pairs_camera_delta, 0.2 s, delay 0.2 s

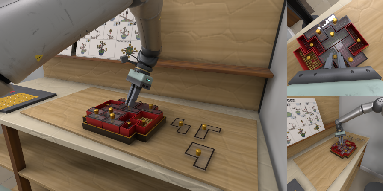R -52 27 722, -37 92 9, -51 -29 81, 13. Base. Camera 346, 1 -94 -33

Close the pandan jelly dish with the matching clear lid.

position x=+0 y=+3 z=+1 grip=+14 | base forward=+0 left=+0 turn_left=+0.0
